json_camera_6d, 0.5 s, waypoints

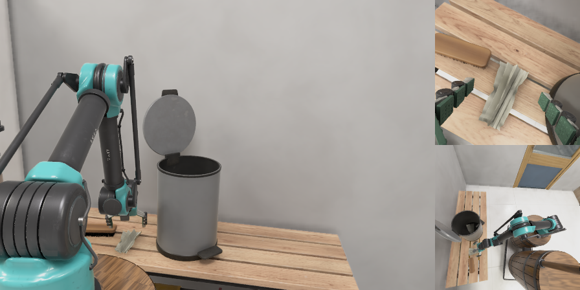R -362 324 1421, -13 67 73, 99 1 16, 116. Camera 782, 5 -96 -26
{"arm": {"position": [-0.362, 0.324, 1.421], "rotation": [-0.103, -0.741, 0.663, 0.987, 0.008, 0.162], "gripper": 0.116}}

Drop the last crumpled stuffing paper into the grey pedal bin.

{"arm": {"position": [-0.364, 0.362, 1.443], "rotation": [-0.105, -0.736, 0.669, 0.986, 0.008, 0.164], "gripper": 0.116}}
